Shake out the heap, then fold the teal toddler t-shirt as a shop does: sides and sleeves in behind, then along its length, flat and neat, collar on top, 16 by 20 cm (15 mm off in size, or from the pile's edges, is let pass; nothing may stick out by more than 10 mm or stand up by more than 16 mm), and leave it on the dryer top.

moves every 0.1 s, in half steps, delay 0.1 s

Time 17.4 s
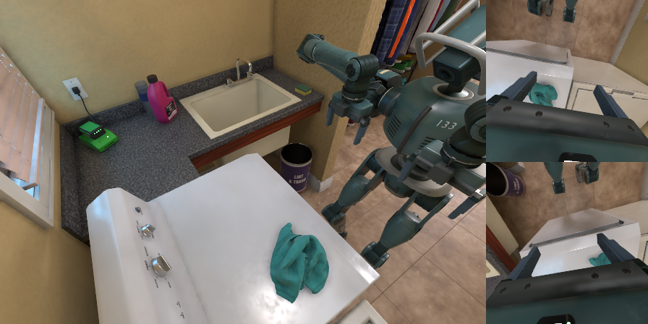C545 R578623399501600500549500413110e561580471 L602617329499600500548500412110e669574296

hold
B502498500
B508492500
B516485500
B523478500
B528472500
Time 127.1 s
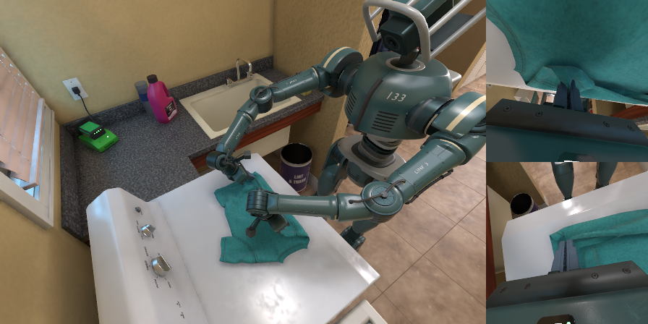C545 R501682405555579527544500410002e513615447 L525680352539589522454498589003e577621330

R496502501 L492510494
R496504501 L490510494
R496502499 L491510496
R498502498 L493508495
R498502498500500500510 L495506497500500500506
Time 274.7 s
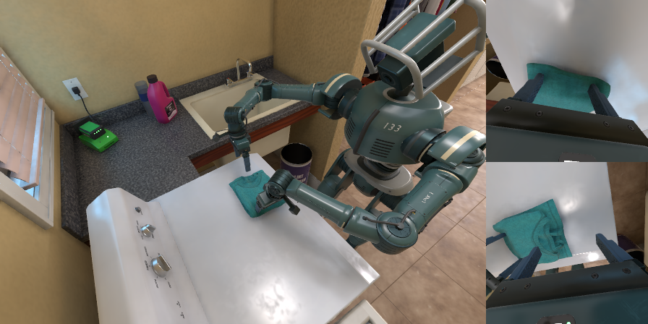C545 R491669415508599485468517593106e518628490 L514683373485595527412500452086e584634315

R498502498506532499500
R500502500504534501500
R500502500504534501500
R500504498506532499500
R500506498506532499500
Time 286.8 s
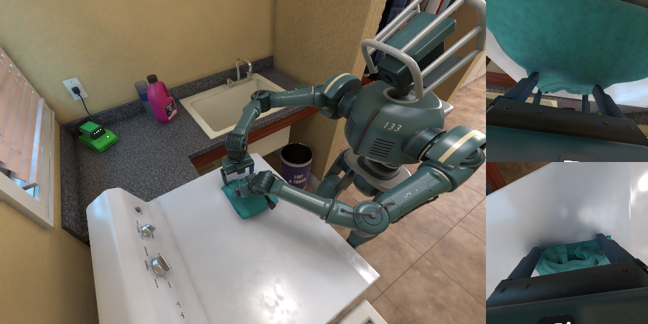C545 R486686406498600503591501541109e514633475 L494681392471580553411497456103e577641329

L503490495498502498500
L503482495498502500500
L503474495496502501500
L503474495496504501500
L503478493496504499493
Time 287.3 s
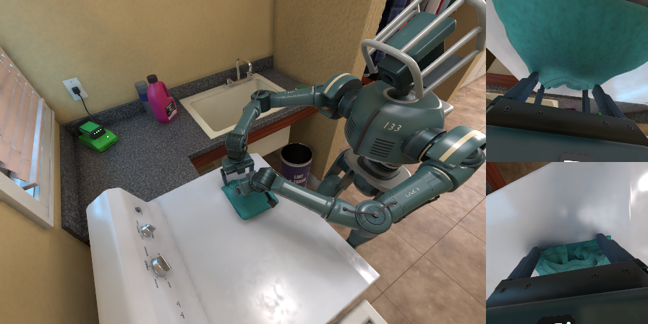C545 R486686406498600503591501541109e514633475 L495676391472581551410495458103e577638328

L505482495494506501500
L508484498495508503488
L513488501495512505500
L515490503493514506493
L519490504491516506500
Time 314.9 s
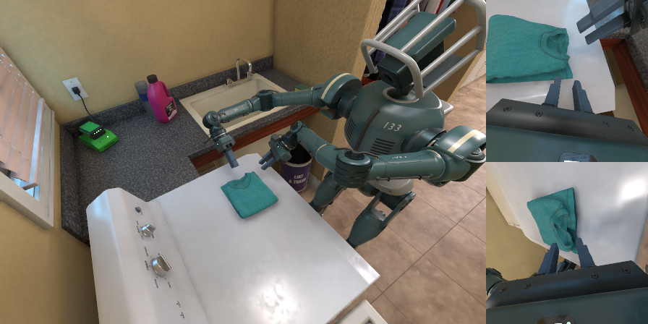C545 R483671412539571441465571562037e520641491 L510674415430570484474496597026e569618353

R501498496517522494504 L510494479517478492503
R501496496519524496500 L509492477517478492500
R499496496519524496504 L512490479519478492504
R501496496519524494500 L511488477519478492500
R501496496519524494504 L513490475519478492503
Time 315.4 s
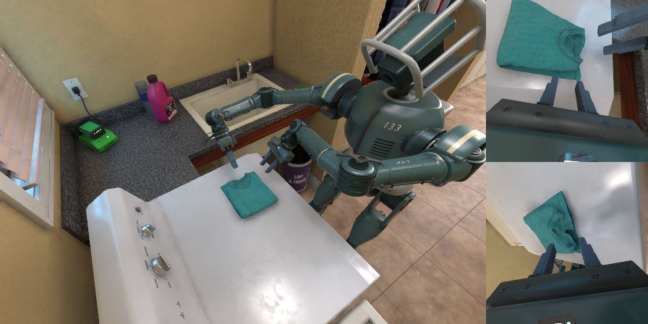C545 R483670410531579446485560579045e520639491 L513672409439578483454483587033e569619347

R501494496519526496500 L513490475521476491500
R503494495519526496503 L513490475521476491503
R503496495519524494500 L513490475519476492500
R503496495519524494504 L511490475518476490504
R503498495519524496500 L511490475520476489500
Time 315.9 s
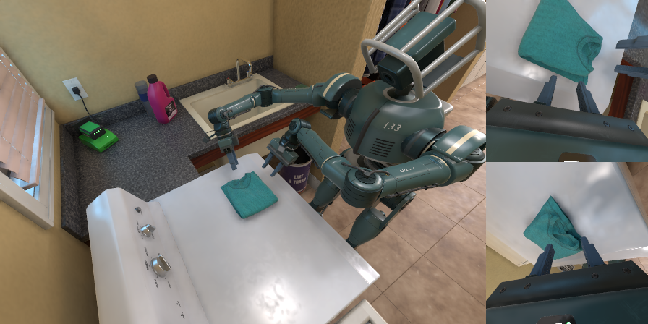C545 R484669409524586455507544589056e519636490 L516669402450585486435473571043e571621339

R501498496519524496504 L511492475521474491503
R503498495517522494500e493484489 L509494477521476491500e508504473
R503498495515522494500 L507496478521476491503
R503500495514524497500 L506496480519476492500
R503504493514524499505 L504498483519476492505
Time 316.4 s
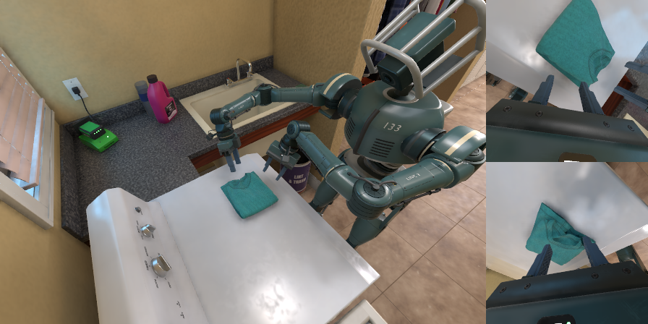C545 R485668408519592465529529591060e517632488 L519667396460591493418468548049e574623332

R503504493513524501500 L500500484519478492500
R503504493511522502500 L498502482519478492504
R503504493510522500500 L496502482520476489500
R505506493512524499505 L492504481520476489505
R504508491512524499500 L489504480519476492500
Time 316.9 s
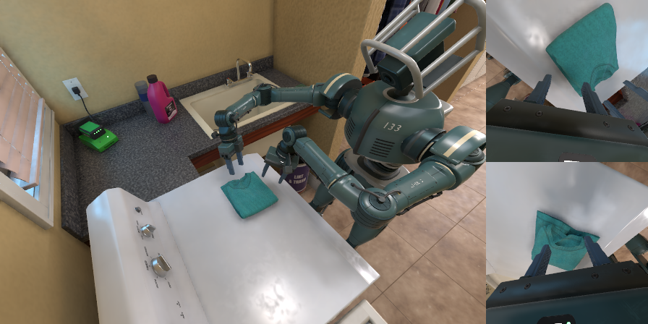C545 R485670406512595472549519585070e516631485 L518667391469595502407470523063e576627328

R504508491510522500500 L487504480519476492504
R505506493510522500500 L483502479521476491500
R505506493510522500504 L483504479521476491505
R504508491510522500500 L481504478521476491500
R505510493510522500503 L481504478519476492504
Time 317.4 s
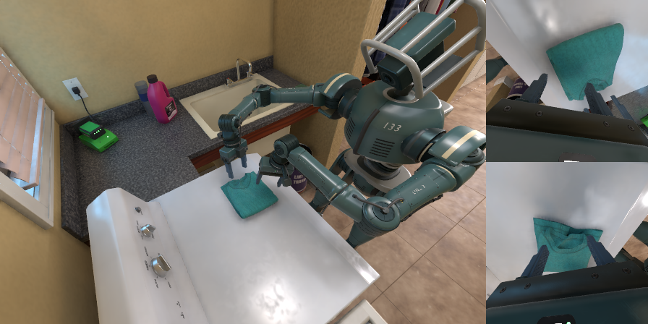C545 R487672404507598480566511574074e515631482 L513668385476596514403476496072e578631324

R505510493511522502500 L479504478519476492500
R505508493510520500500 L479504480519476492505
R505508493510520500500 L481502480519478492500
R503508493510520500504 L481502482519478492504
R505506495510520500500 L482502484519478492500
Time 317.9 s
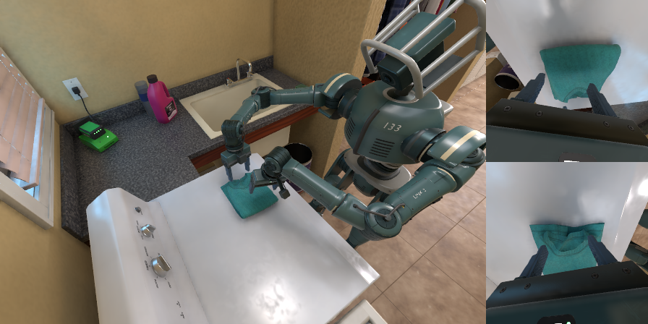C545 R488674402504599489579504561081e514631477 L508669380480594526405488471085e579635323

R503504495508520500503 L484502485517478494504
R503504495508518500500 L487502487517480494500
R503504497508516500500 L489502488515482493500
L492500494509488496500
R500502500502504500500
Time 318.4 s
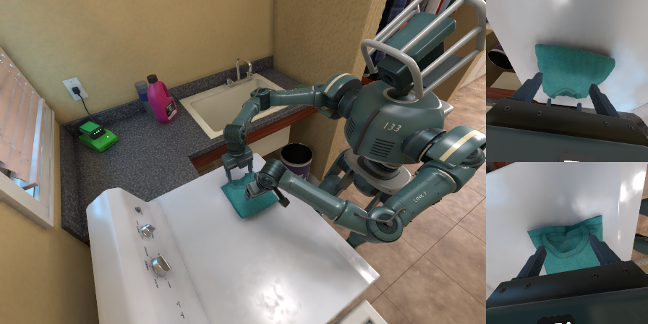C545 R488675401503600495587500548084e514630473 L504670376480591536411499455089e580637322

hold
R500500500500500500500
R500500500500498500497
R500504500
R500510500
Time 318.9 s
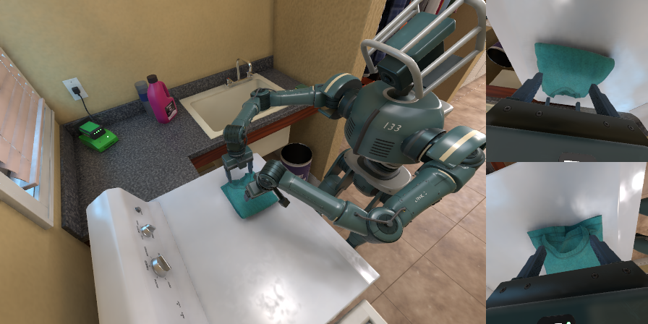C545 R488676401503600496588500548081e514630473 L504670376480591536411498454089e580637322

R500516500
R500516500498500500497
R500516500
R500516500
R500514500
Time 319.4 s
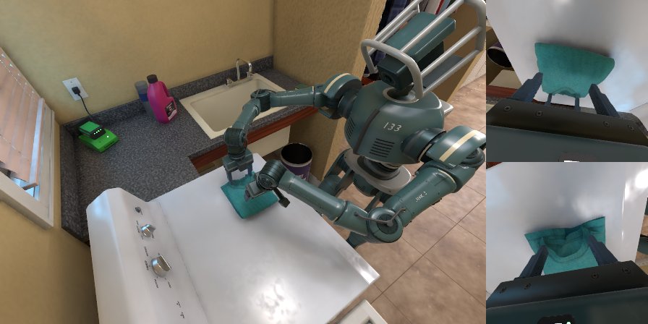C545 R488680401503600495588500548078e514632474 L504670376480591536411498454089e580637322

R500510500500500500505
R500508500
R500504500500500500505
R500502500
R500502500500498500505
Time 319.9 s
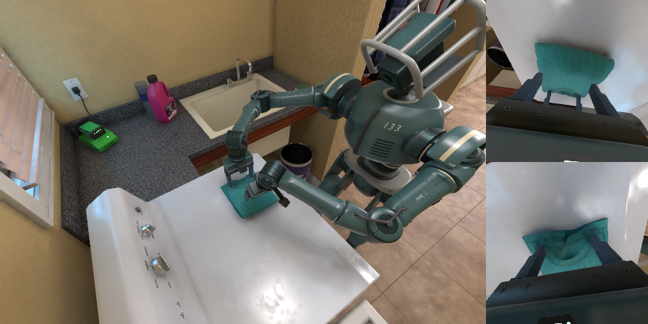C545 R488682401503600495588500548087e514633474 L504670376480591536411498454089e580637322

hold
R500502500500500500504
hold
R500502500500500500505
hold
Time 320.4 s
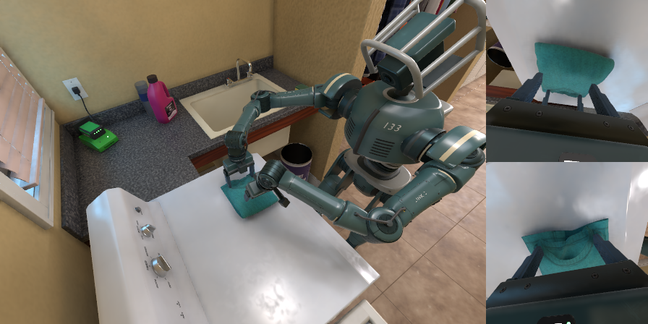C545 R488682401503600495587500549101e514633474 L504670376480591536411498454089e580637322

R500502500500500500505
hold
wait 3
R500502500
R500506500
R502512500502502502504
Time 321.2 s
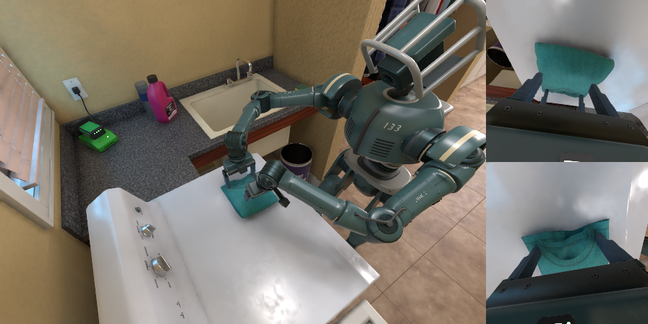C545 R488683401503600495587500549106e514633474 L504670376480591536411498454089e580637322

R502512500
R500512498
R500510500
hold
R500506500
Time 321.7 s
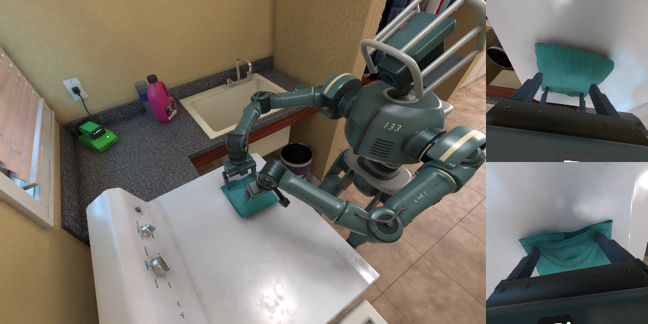C545 R489685401502600496588500548110e514634474 L504670377480591536411498454089e580637322

hold
R500508500
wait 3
L494506508500500498503
L486510518500498498505
L481514525
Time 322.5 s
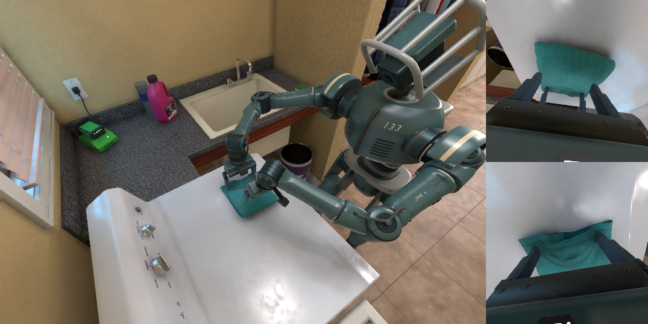C545 R489685401502600496588500548110e514634473 L503671378481591536411499454094e579637324

L477516526500498500503
L477518526502498498500
L479518525
L484518520500498500500
L489518513
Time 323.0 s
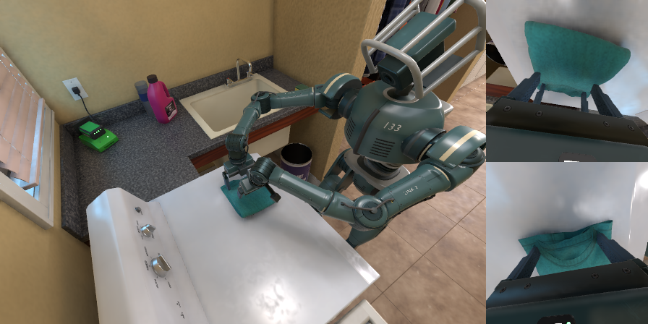C545 R489685401502600496588500548110e514634473 L498675385481591536412500453097e575638332

L495518505500498500500
L498518500500500500503
L500516498500500500500
L501516496
L501514496500500500497
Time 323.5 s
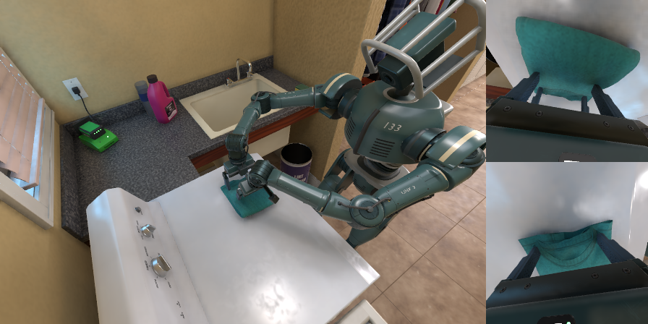C545 R489685401502600496588500548110e514634473 L498680386481591536412500452100e575640333

L503510495
L505506493
L506504488
L507502484498500498500
L510502481495500497500
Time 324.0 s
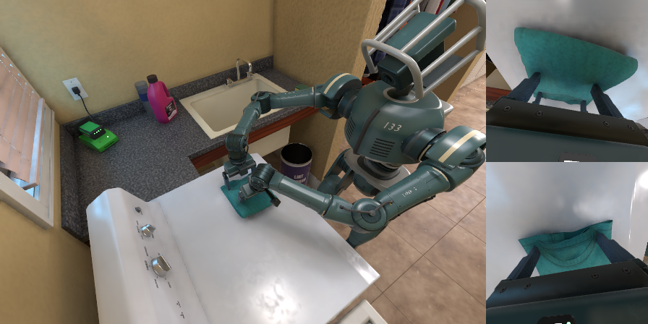C545 R489685401502600496588500548110e514634473 L499681383481592535412500452097e576641331

L512502479495500497500
L511502477495500497503
L511502477495500495500
L512502479495500495500
L510502481495500497497
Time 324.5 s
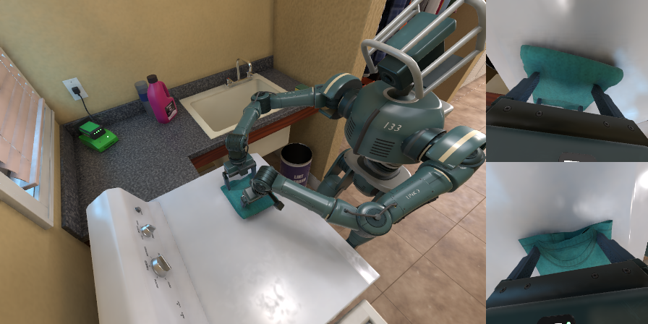C545 R489685401502600496588500548110e514634473 L502681377484594531412500452100e578640327

L508502482495500497500
L508502482493500497500
L510502481493500497500
L508504482495500495500
L507504484495500495500
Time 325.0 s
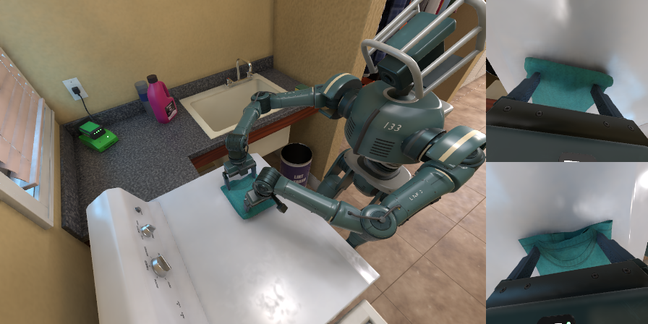C545 R489685401502600496588500548110e514634473 L505682372486596526412500452097e579639325

L508504488493500495500
L508504488491500496503
L504504491491500496500
L502504491490500494500
L502504491488500492497
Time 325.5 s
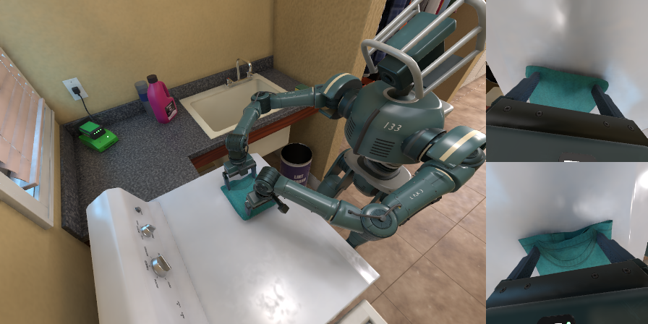C545 R489685401502600496588500548110e514634473 L506682370490598518412500452100e578637326

L502502491486500493500
L503502493486500493500
L503504495488500492500
hold
hold
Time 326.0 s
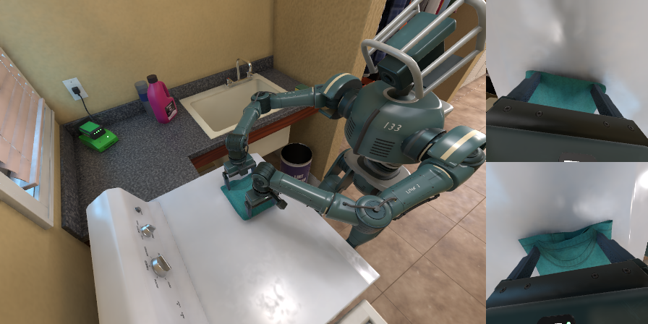C545 R489685401502600496588500548110e514634473 L507683368496600508412500452097e576635329

hold
L500504500500500500503
L500508500
L500510500
L498510498
L498510498
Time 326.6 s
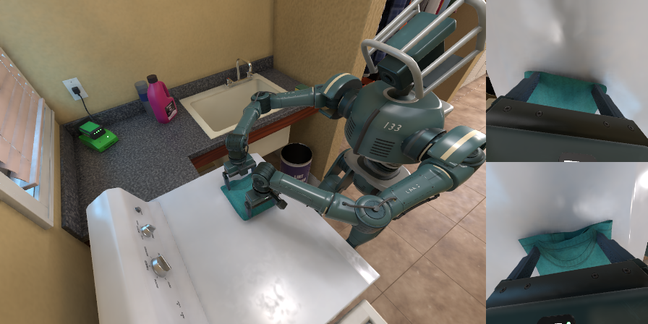C545 R489685401502600496588500548110e514634473 L507684368496600508412500452100e576635329

L500510500
L500510500
L500512500
hold
hold
hold
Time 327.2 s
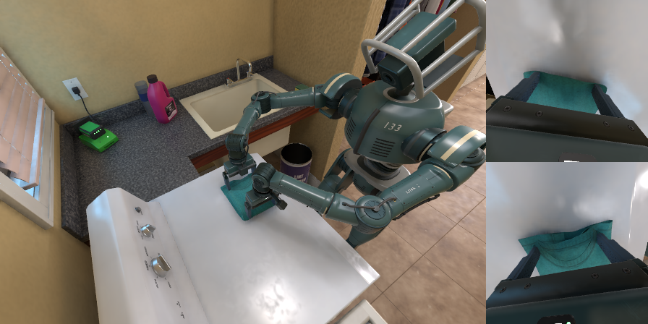C545 R489685401502600496588500548110e514634473 L507684368495600508412500452100e576635329

L500512498
hold
hold
L500514500
hold
hold
hold
hold
hold
R498510500
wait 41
L498494498
L498484498499500496500
R500508502 L495480497500498498497
L495478497500498498504
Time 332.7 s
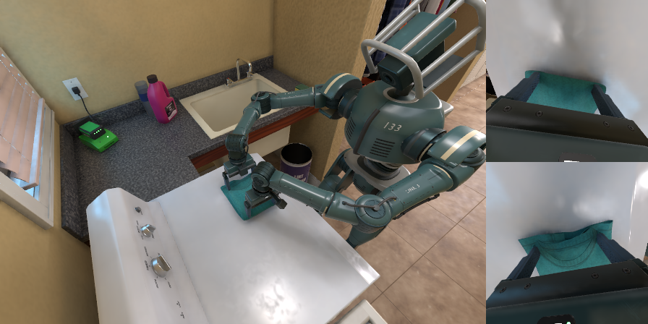C545 R489685401502600496588500548110e514634473 L507682368496600508412501452100e575634330

L493486495
L489496496500500500512
L489502496
L491506496
L493514497
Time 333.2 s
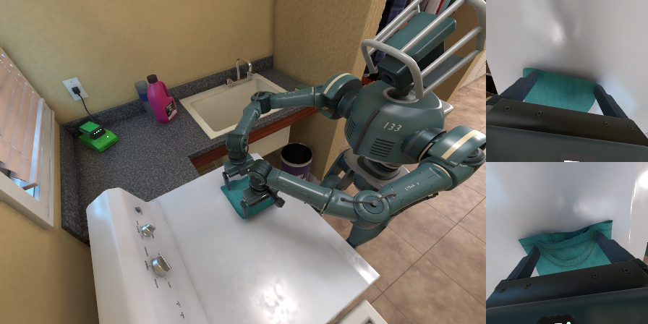C545 R489685401502600496588500548110e514634473 L505680367497600508413501451110e574632332

L498524498
L500528500
L500528500
L500518500
hold
